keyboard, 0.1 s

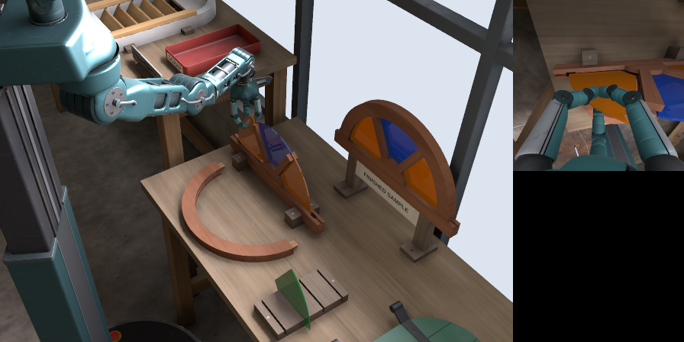R -34 1167 1505, 9 98 -20, 5 -21 -98, 0, tips 0 -6 151, 6 3 151, -10 6 152. Base. Camera 1329, 0 67 74, 100 1 0

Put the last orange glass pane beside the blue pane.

> f1 s1 z27
